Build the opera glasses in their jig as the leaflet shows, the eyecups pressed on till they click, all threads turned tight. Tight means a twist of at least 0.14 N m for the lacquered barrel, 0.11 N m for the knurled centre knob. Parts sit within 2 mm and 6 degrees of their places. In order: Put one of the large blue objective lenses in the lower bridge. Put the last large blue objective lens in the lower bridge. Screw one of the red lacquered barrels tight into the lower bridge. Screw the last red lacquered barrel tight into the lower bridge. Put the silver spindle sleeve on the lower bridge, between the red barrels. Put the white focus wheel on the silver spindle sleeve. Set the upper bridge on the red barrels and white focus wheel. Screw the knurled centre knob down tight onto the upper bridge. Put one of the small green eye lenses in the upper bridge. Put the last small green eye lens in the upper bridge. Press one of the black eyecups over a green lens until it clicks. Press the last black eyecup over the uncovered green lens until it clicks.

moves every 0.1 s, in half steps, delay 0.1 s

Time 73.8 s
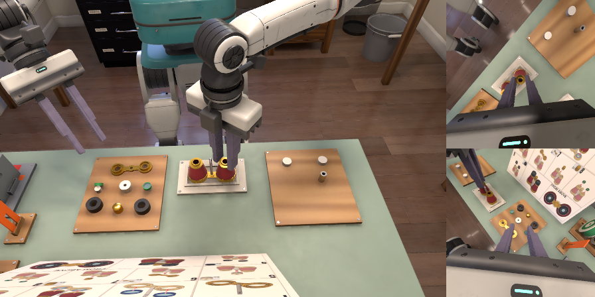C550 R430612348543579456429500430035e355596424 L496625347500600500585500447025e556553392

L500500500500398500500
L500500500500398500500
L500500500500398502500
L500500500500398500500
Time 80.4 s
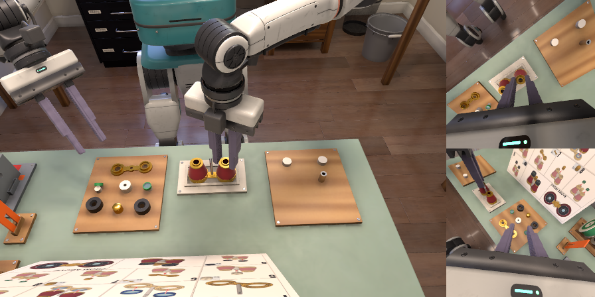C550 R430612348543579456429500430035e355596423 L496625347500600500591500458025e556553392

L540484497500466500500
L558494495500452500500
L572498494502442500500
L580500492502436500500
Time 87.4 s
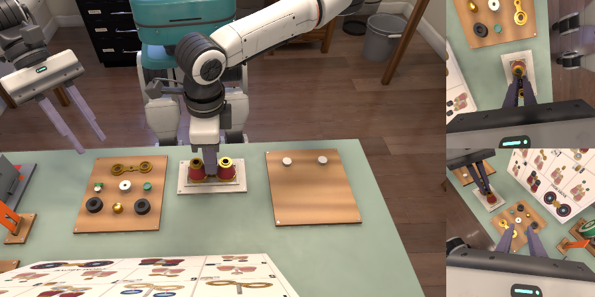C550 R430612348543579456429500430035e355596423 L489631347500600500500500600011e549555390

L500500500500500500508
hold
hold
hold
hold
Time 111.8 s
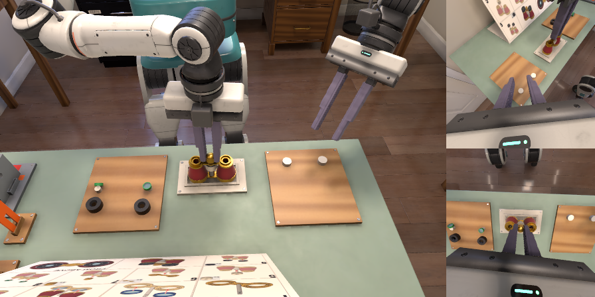C550 R489621347500600500598500482016e420564376 L546612353459579454425500566034e605554452

R500502500500602500500
R500502500500602500500e505518505
R500502500500602500500
R500502500500602500500
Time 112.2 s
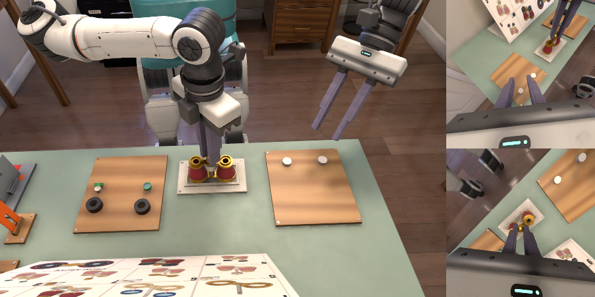C550 R489621347500600500557500418016e421567376 L546612353459579454425500566034e605554452

R500502500500602498500
R500502500500602498500e498500499
R500502500500602500500
R500502500500604500500e502500500
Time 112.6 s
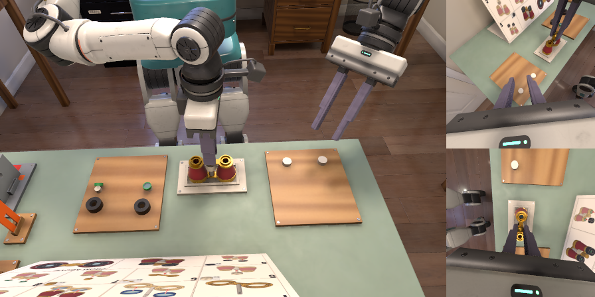C550 R489621347500600500493500400016e421568377 L546612353459579454425500566034e605554452

R500502500500604500500
R500502500500602500500e502500500
R500502500500602500500
R500502500500602500500e500496498
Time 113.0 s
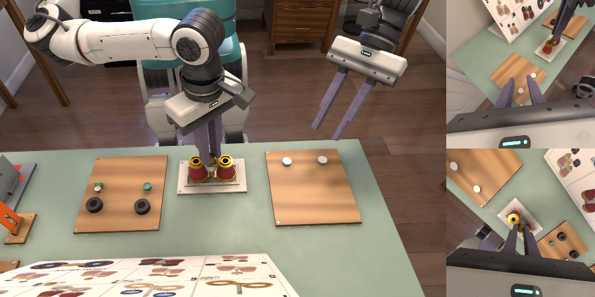C550 R489621347500600500418500442016e421568377 L546612353459579454425500566034e605554452

R500502500500602500500
R500502500500602500500
R500502500500602500500e500500500
R500502500500602500500
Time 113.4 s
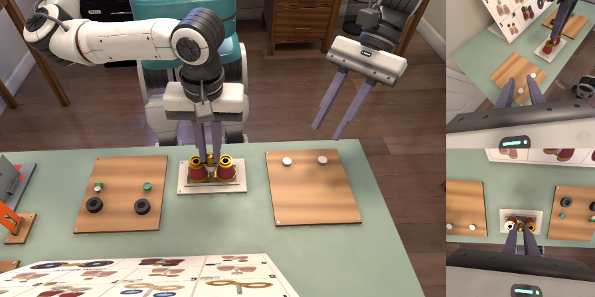C550 R489621347500600500400500507016e421569377 L546612353459579454425500566034e605554452

R500502500500602500500
R500502500500602500500e500500500
R500502500500602500500e497492497
R500502500500602500500
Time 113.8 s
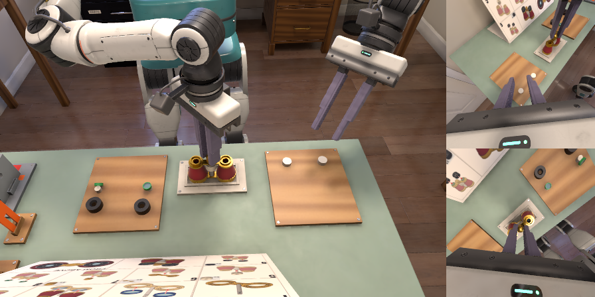C550 R488621347500600500442500581016e421569377 L546612353459579454425500566034e605554452

R500502500500596500500
R500502500500560500500
hold
hold
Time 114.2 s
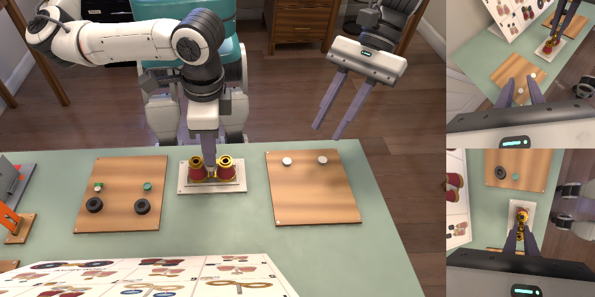C550 R488621347500600500500500600016e422570377 L546612353459579454425500566034e605554452

R500502500500500500500
hold
R500502500500500500510
R500502500500500500509
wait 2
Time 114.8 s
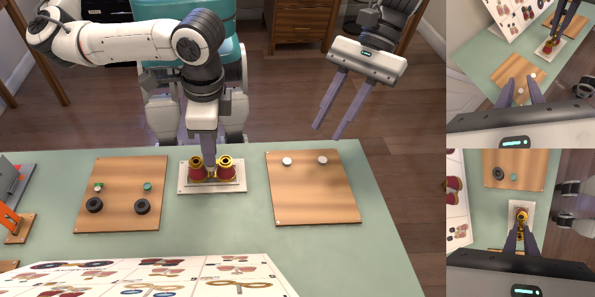C550 R488622347500600500504500600024e422570377 L546612353459579454425500566034e605554452

R500498500500492500500
R500498500500454500500
R500498500500412500500
R500498500500394500500
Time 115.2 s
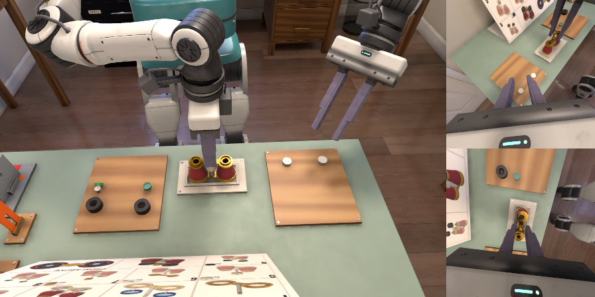C550 R488622347500600500496500600025e421569377 L546612353459579454425500566034e605554452

R500498500500392500500
R500500500500390500500
R502500500500390500500
R500500500500392500500
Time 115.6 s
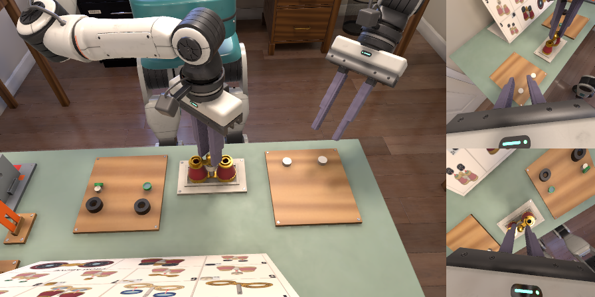C550 R488621347500600500426500567025e420565376 L546612353459579454425500566034e605554452

R500498500500392500500
R500500500500390500500
R500500500500390500500
R500500500502392500500
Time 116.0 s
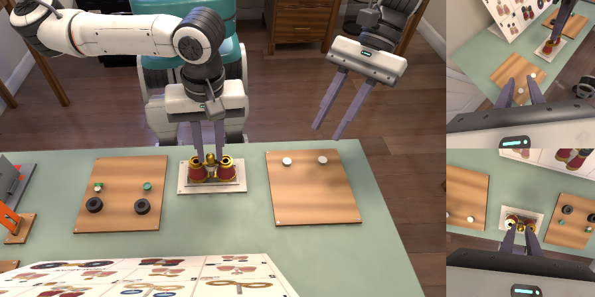C550 R488621347499600500402499480025e420562375 L546612353459579454425500566034e605554452

R500500500502392500500
R500500500500392500500
R500500500500390500500e498498500
R500500500500390500500
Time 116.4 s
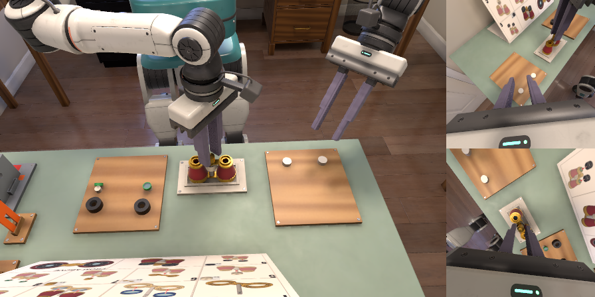C550 R488621347500600500449500414025e419560375 L546612353459579454425500566034e605554452

R500500500500392500500
R500500500500392500500
R500500500500390500500
R500500500500390500500
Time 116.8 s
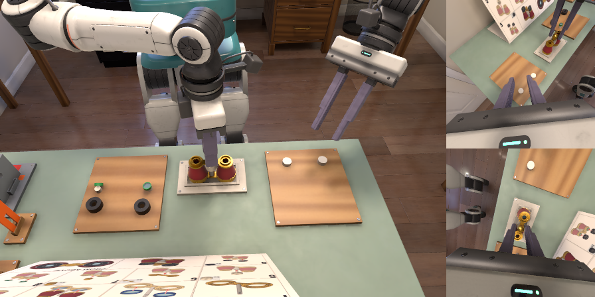C550 R489621347500600500519500402025e419559375 L546612353459579454425500566034e605554452

R502498500500392500500
R500500500500392500500
R500500500500390502500
R500500500500390502500
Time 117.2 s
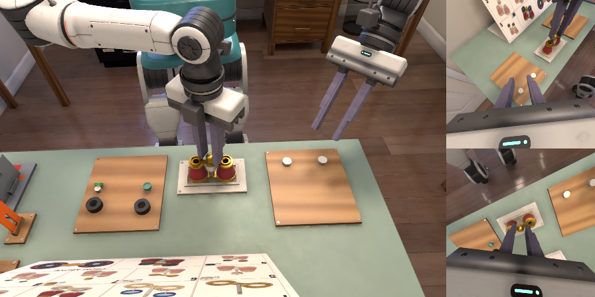C550 R489621347500600499590499457025e418557374 L546612353459579454425500566034e605554452

R502500500500392500500
R500500500500392500500
R500500500500392500500
R500502500500404500500
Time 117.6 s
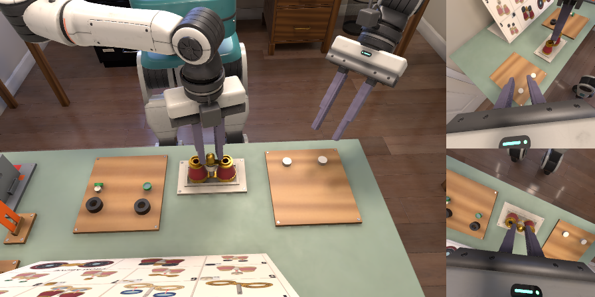C550 R489621347500600500592500538025e418555374 L546612353459579454425500566034e605554452

R500502500500422500500
R500502500500454500500
hold
R500500500
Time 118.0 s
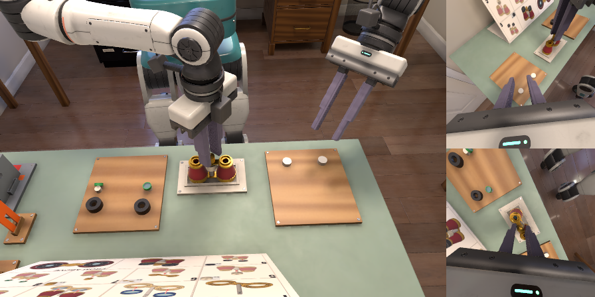C550 R489622347500600500558500581025e418554374 L546612353459579454425500566034e605554452

R500500500500500502475
hold
R500500500500500500500
hold
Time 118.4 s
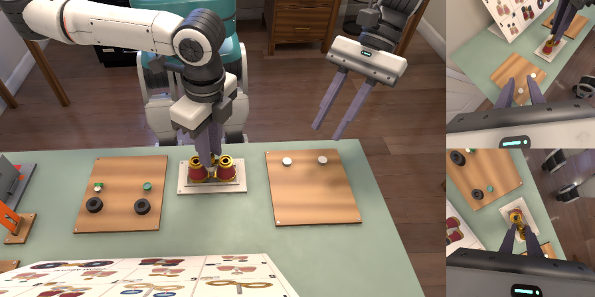C550 R489622347500600500556500583017e419554374 L546612353459579454425500566034e605554452

R500500500500508500500
R500500500500546500500e500512502
R500500500500586500500
R500500500500602500500
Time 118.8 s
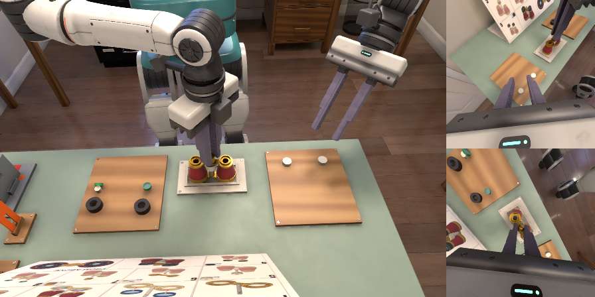C550 R489622347500600500562500579016e419555374 L546612353459579454425500566034e605553452

R500500500500606500500
R500500500500608500500
R500500500500608500500
R500500502500606500500
